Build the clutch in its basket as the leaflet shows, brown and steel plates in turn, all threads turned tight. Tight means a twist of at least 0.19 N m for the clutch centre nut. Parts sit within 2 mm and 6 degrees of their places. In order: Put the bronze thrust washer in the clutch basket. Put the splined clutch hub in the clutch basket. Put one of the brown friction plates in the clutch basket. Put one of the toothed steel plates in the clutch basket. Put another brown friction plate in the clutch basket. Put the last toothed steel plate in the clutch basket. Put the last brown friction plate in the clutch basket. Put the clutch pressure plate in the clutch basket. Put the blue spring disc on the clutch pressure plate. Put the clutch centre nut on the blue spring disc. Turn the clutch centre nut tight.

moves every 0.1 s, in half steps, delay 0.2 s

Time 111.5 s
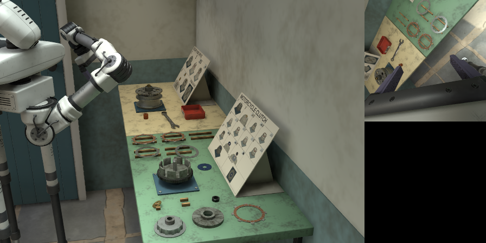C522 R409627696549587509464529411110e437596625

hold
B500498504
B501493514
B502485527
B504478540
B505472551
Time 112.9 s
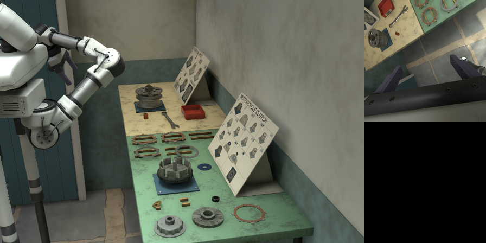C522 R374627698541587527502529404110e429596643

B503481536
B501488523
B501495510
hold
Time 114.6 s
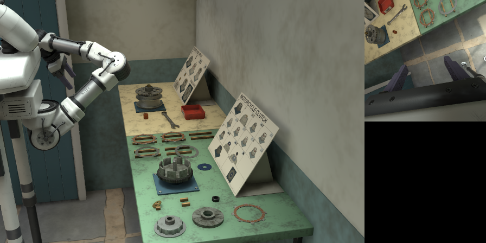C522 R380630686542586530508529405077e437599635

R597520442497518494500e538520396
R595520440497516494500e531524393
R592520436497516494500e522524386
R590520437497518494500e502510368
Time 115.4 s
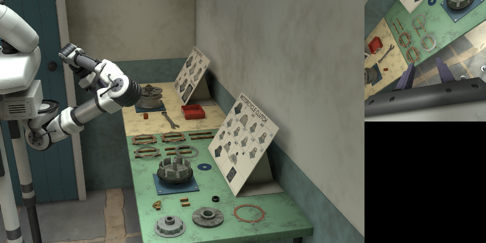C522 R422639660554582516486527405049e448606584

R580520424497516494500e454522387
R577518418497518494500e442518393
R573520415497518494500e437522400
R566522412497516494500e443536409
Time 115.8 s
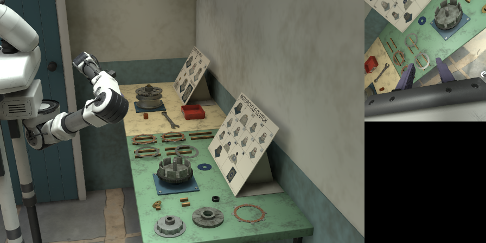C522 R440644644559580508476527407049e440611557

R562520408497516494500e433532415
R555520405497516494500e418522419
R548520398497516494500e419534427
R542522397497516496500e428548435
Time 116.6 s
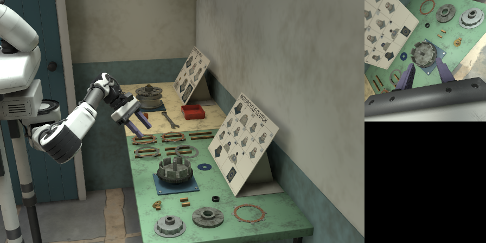C522 R465654602564576489455525414049e410627522

R530562415497516496500e444550474
R526574424497518496500
R522580440495516497500
R516584455495514497500
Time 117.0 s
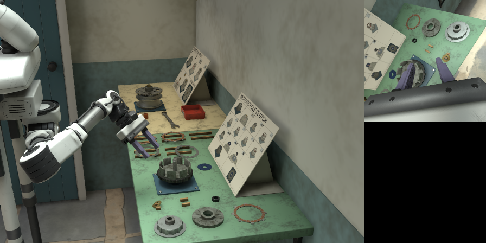C522 R472665582564574479446525420049e396638514

R510586470495514497500
R505582481497514496500
R503566492498508498500
R502548498
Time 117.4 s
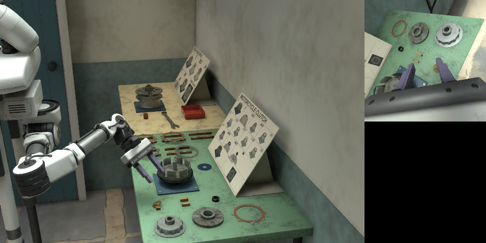C522 R475683571563572470438524426049e391648512

R500524500
hold
R500500500500502500500
hold
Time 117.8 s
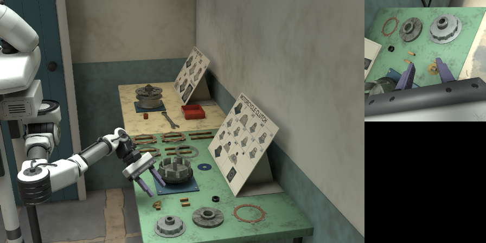C522 R476694570562571467435524428049e392652512

hold
R497520496502498498500
R497538492503498495500
R499544494503498495500
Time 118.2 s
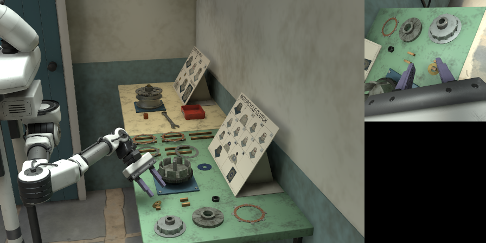C522 R476694570562571467435524428049e392653512

R497542496
R496532499502498498500
R498522500
R500514500
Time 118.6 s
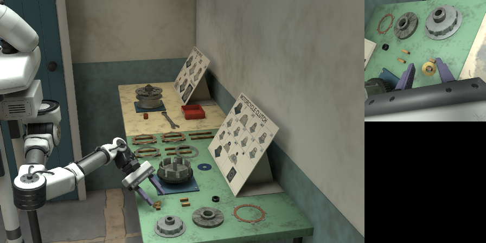C522 R475702569564570469436527428049e388658512

R502508500
hold
hold
R502504500500500500469
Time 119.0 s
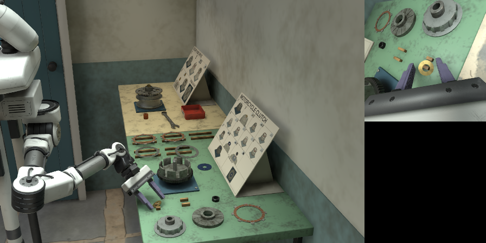C522 R475705569565569469437527427049e387660512

hold
hold
hold
R500500500
hold
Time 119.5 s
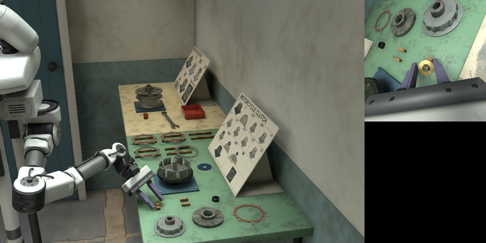C522 R475706569565569469437527427035e387660512

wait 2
R500480502
R503460506500498502500
R507444519501490510500
R511436535501482518500
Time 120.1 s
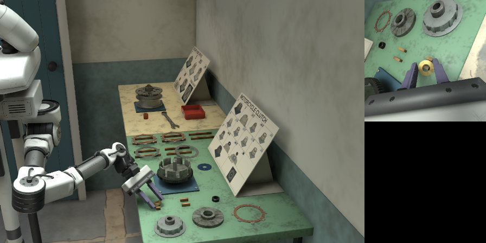C522 R475704569565569469437528427034e387659512

R517436552499476522500
R523442561499472522500
R526448567499472522500
R526450571497472523500
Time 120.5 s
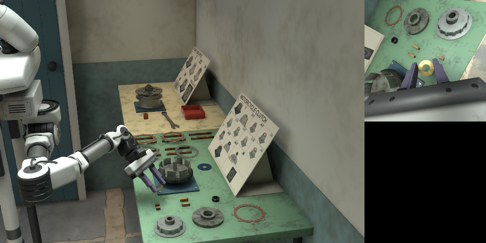C522 R478691576560576477443520420034e395649513

R527454573495472523500
R527458573493472523500e577452546
R527464573493474521500e576456552
R527472573493474521500e572468552
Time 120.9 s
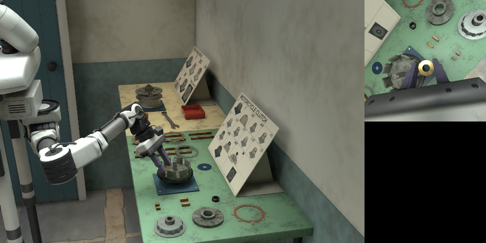C522 R483680591550586486459509409034e411639520

R523494561494478517500e562484550
R517514546494482513500e546496538
R510528527495488509500e527504522
R506530511499494504500e513514508
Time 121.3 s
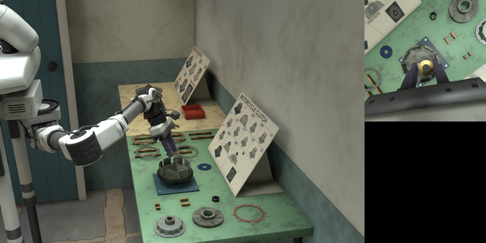C522 R489675606538592490476499403034e427632531

R502520502e504512501
R500508500
hold
hold
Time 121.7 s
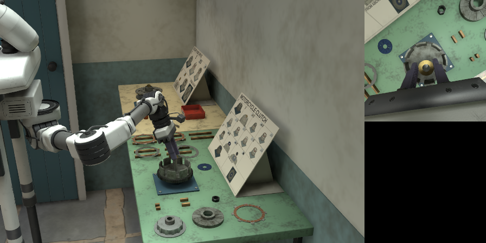C522 R490681610534593490482496402034e431634534

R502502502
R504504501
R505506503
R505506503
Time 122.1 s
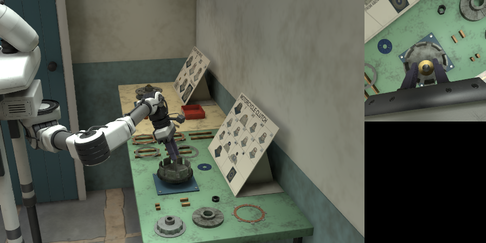C522 R490681610534593490482496402034e431634534

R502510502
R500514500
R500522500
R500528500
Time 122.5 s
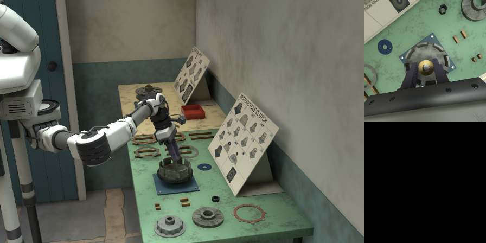C522 R491683610534593490482496402033e432635535

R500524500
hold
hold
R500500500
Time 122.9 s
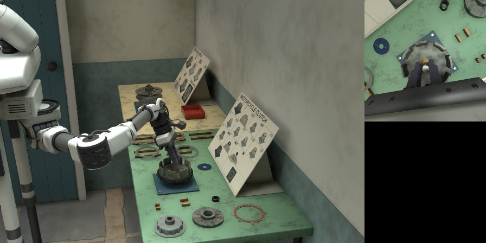C522 R491688610534593490482496402018e432637535

R500500500500500500525
hold
hold
hold
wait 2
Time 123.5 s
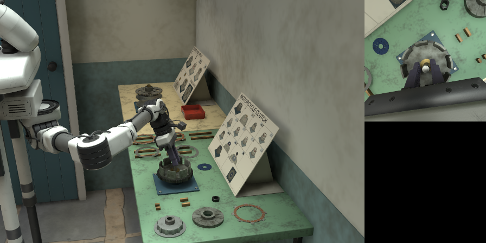C522 R491688610534593490482496402030e432637535

hold
hold
R500480500
R500458498500502500503
R498440488499504496500
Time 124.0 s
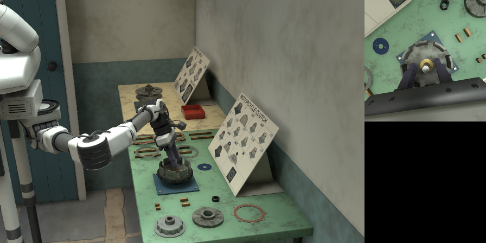C522 R491688610534593490482496402043e432637535

R499434476499506494500
R498446456499508494500e466476476
R497466438499508494500e453486464
R496490418499508494500e439504452
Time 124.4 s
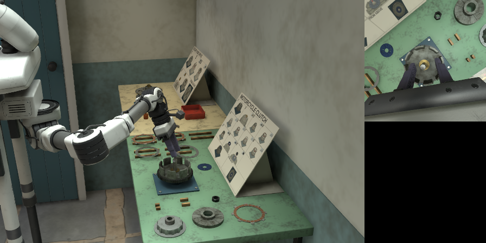C522 R491675606537592489478497402046e430633534

R497508406499510494500e432518449
R496518400499512494500e426526448
R498520397499510492500e423528452
R495520396499510492500e421528459
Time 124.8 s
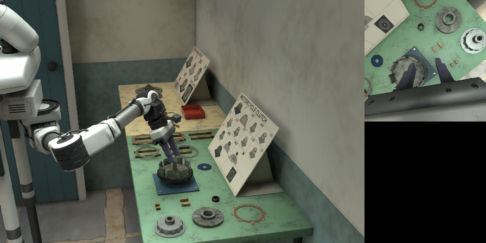C522 R490673588540590486472498404046e417633524

R495522396497512492500e422522465
R496524398497512492500
R496526398497510492500
R496534400499510492500
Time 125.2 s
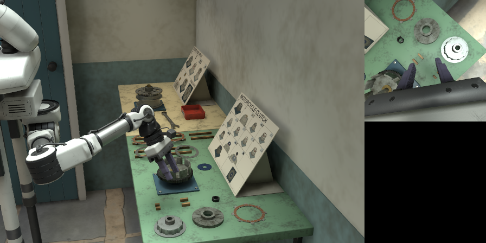C522 R489678565544588481464498407046e400639515

R495540406499512492500
R495546422497510492500e446528489
R498550440497508494500e463528493
R499546464497506496500
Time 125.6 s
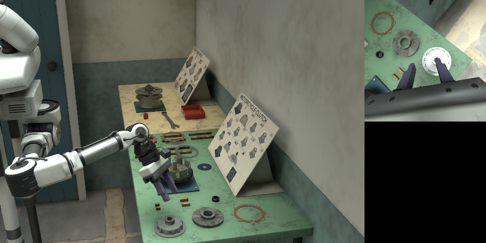C522 R488686544548585477456500410046e386647511

R500538486
R500522498
hold
hold
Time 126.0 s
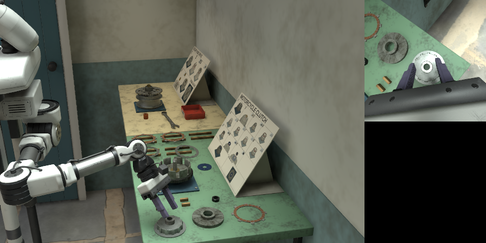C522 R488695538549583474454500411046e380652510

hold
R502516500
R502532498
R502534498
R500524500
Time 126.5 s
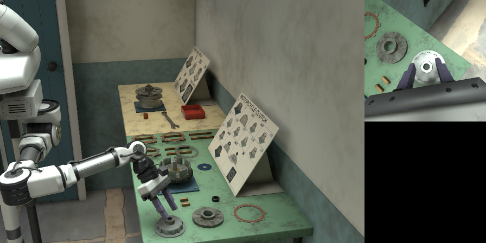C522 R488697538549583474454500411046e380653510

R500512500
R500504500
hold
R500500500500500500470
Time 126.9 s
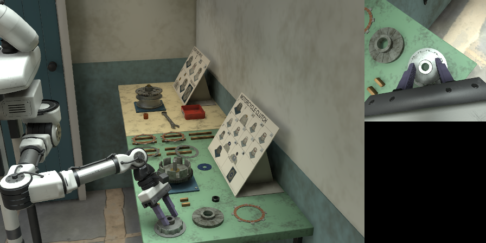C522 R488702538549583474454500411046e380656510

hold
hold
hold
hold
hold
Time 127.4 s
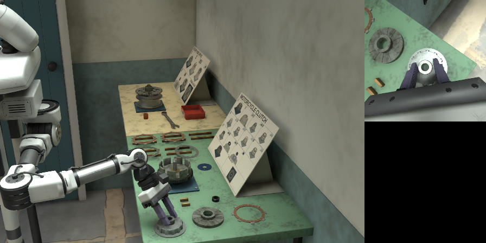C522 R488702538549583474454500411030e380656510

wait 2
R500480502
R499460508
R500444530500498500500
R501438552500494500500
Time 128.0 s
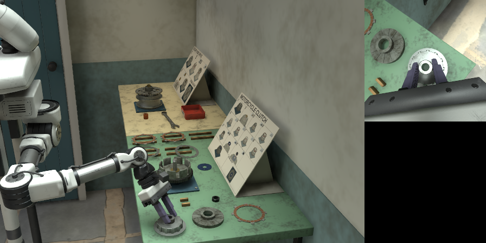C522 R488699538549583474453500411030e380656510

R502440574500492500500
R504448588500494498500e550460509
R504454596500494498500
R504458600500492500500
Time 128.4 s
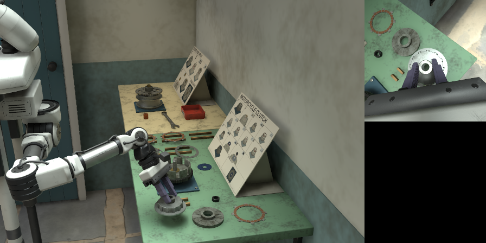C522 R489687551550584476457500410030e386649511

R504460602500492500500
R504464600500492500500
R502468603500492500500
R502470603500492500500
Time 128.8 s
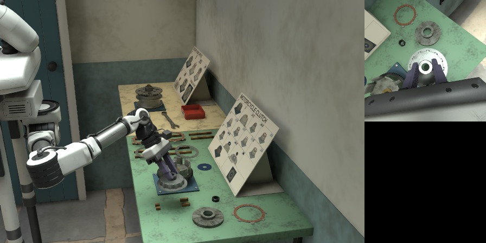C522 R490678572551583479462500408030e400642515

R503472605500492500500e577466548
R504474602500492500500e574464552
R503484592500494500500
R503496578502494500500
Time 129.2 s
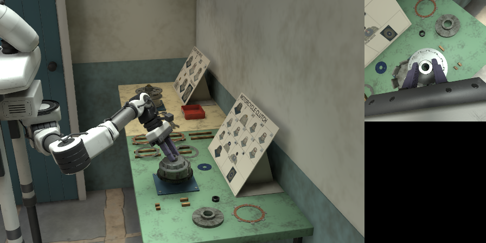C522 R490672595552583482467499405030e418635524

R501508552
R500516526
R499512510
hold
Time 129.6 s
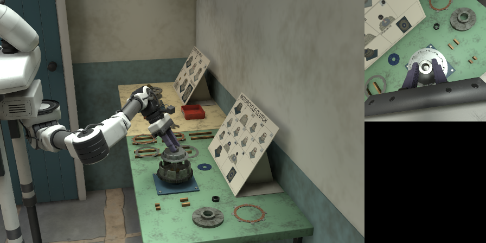C522 R491673609552584484470500404030e430632534

hold
hold
R500502498
R502508498
R500510500498500498500
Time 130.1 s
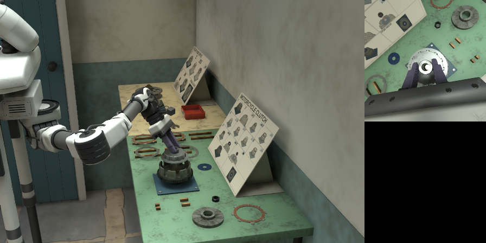C522 R491674610552584484471500404030e431633535

R500512500
R500520500500500500500
R500528500
R500532500
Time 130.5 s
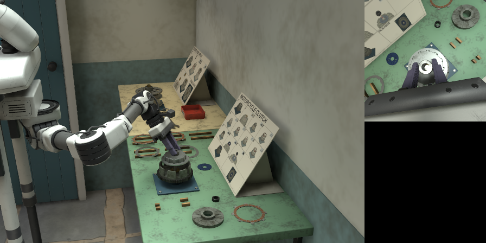C522 R491677610553583483471499404030e431634535

R500532500
R500530500
R500530500
R500522500
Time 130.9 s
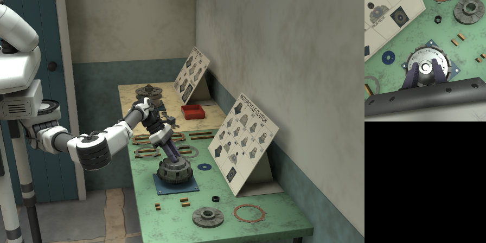C522 R491684610553583484471500404030e431638534

R500512500
hold
hold
hold
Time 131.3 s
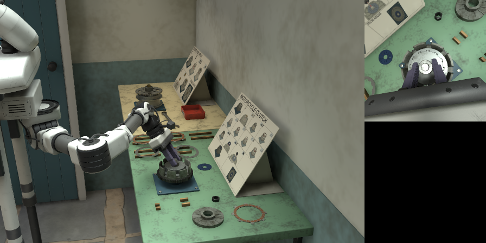C522 R491688610553583484471500404030e432640534

hold
R502506498500500502510
hold
hold
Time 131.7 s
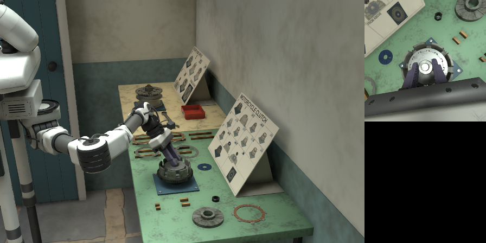C522 R491688610553583483471500404030e432640534

hold
hold
hold
hold
hold
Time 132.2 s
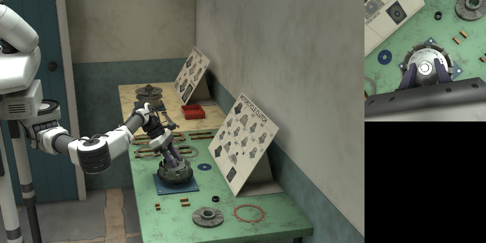C522 R491688610553583484471500404040e432640534

R502482500e498484500
R509462495500498500489
R530460482500494498500
R550470469500492498500
R573484457500488498500
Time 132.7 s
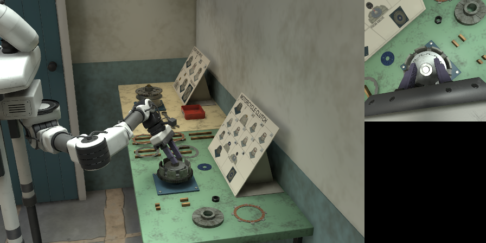C522 R493683609553583484472500404040e431637534

R588496449499486496500
R593504444499486496500
R595510442499486496500e493518491
R595516442499486496500e500516498
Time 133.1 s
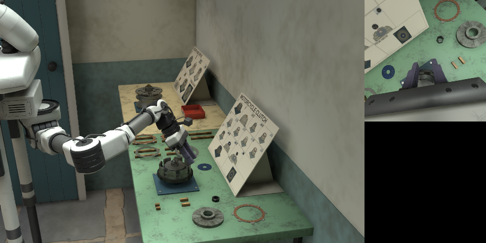C522 R509681599555582489480500402029e428639531

R595520444499486496500
R593522444501484496500
R593526444501484496500
R591532447499486496500
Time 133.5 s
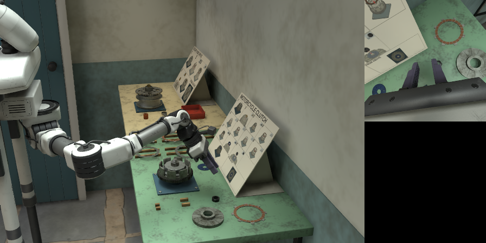C522 R530684587558582494491500400029e428643530

R586538449499486494500
R573546457499486494500e519530518
R556552466499490496500e521528519
R534550481500494498500e514526514
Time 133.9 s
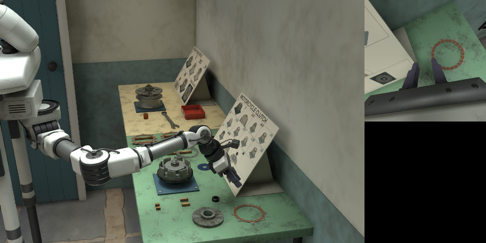C522 R549692575560580501502500400029e432650534

R515542494
R504524499500498498500
hold
R500502500
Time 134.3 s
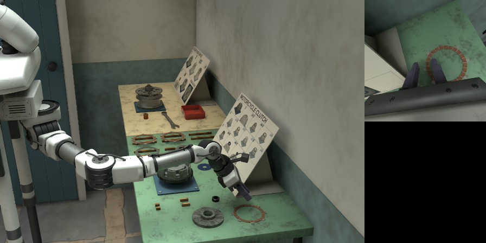C522 R555701572560580504506500400029e435655537

hold
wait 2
R500516502502500500500
R501532504502498500500
R500534502
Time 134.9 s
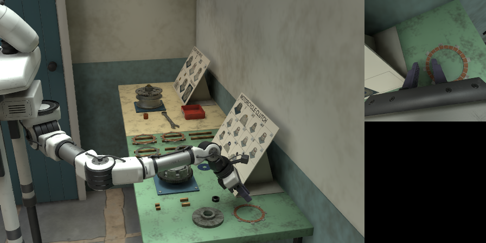C522 R555702572561579504507499400029e435656537

R500524502
R500516500
R500508500
hold
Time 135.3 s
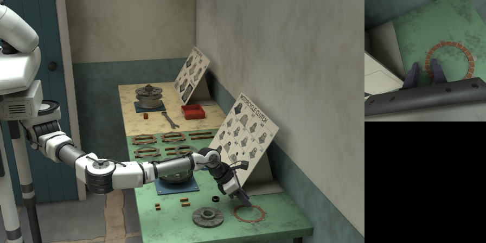C522 R555708572561579505508500400029e435660537

hold
hold
R500504500500500502470
hold
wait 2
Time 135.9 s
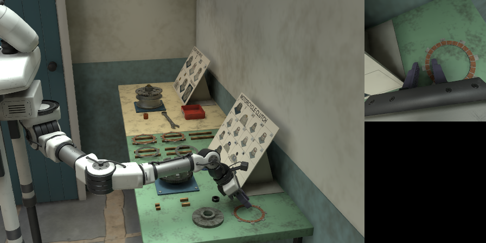C522 R555709572561579505508500400029e435660537

hold
hold
hold
hold
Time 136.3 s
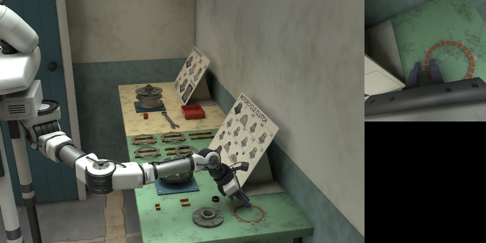C522 R555709571561579505508500400017e435660537

hold
hold
R500484502
R498464502
R487444510
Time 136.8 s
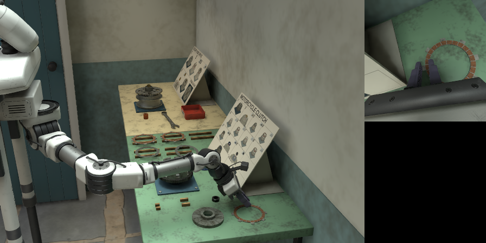C522 R555709572561579505508500400016e435660537

R473438520500498500500e486464484
R458438532500496500500
R445444542500496500500
R433454552500496500500
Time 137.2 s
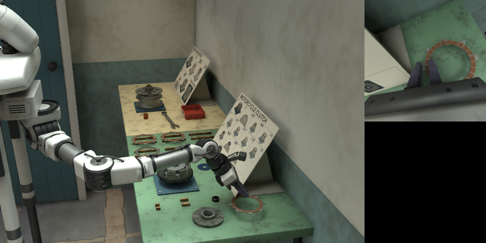C522 R552698575561579505508500400016e434655535

R425460557500496502500
R422466560500496502500e477472481
R420470562500496502500
R420474562500496500500
